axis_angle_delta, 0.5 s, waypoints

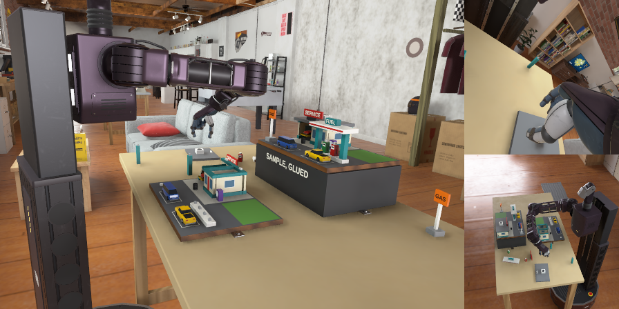R 410 42 952, 8 9 -99, -71 71 1, 29, tips 13 11 104, 13 68 106, 5 36 62, -8 34 55, -18 33 50. Base. Camera -261 -965 1187, 61 75 -25, 78 -62 3

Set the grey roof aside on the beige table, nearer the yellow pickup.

position: 3.9 7.5 -2.0; rotation: 0.25 -0.20 0.95 24.3; gripper: 2.9; thumb: 0.0 0.0 0.0; middle: 0.0 0.0 -0.1; ring: 0.0 0.0 -0.1; little: 0.0 0.0 0.0
